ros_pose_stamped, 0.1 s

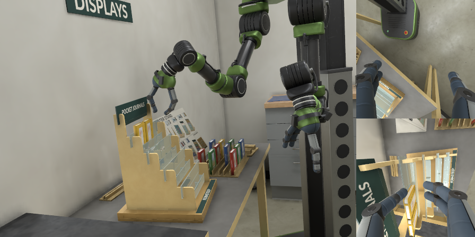R 632 79 347, 20 -9 -98, -87 44 -22, 31, tips 0 -25 145, 12 23 146, -12 24 146. L 281 463 206, 0 -26 -97, 0 97 -26, 126, tips 0 75 145, 12 -74 147, -12 -74 147. Base. Camera 793 1304 504, -18 -97 -16, -97 20 -11
right_pose: {position: {x: 0.6323, y: 0.0787, z: 0.3468}, orientation: {x: -0.520, y: 0.847, z: -0.091, w: 0.065}}
right_gripper: {position: 0.0309}
right_thumb: {thumb_x: 0.0000, thumb_y: -0.0247, thumb_z: 0.1453}
right_index: {index_x: 0.0115, index_y: 0.0230, index_z: 0.1464}
right_middle: {middle_x: -0.0115, middle_y: 0.0237, middle_z: 0.1463}
left_pose: {position: {x: 0.2812, y: 0.4626, z: 0.2060}, orientation: {x: -0.003, y: 0.991, z: -0.132, w: 0.001}}
left_gripper: {position: 0.1261}
left_thumb: {thumb_x: 0.0000, thumb_y: 0.0752, thumb_z: 0.1454}
left_index: {index_x: 0.0115, index_y: -0.0741, index_z: 0.1465}
left_middle: {middle_x: -0.0115, middle_y: -0.0741, middle_z: 0.1465}
base: {forward: 0.0000, left: 0.0000, turn_left: 0.000}

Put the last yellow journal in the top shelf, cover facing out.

right_pose: {position: {x: 0.5764, y: 0.0291, z: 0.3321}, orientation: {x: -0.517, y: 0.849, z: -0.089, w: 0.057}}
right_gripper: {position: 0.0312}
right_thumb: {thumb_x: 0.0000, thumb_y: -0.0248, thumb_z: 0.1452}
right_index: {index_x: 0.0115, index_y: 0.0240, index_z: 0.1464}
right_middle: {middle_x: -0.0115, middle_y: 0.0239, middle_z: 0.1462}
base: {forward: 0.0001, left: 0.0001, turn_left: 0.000}
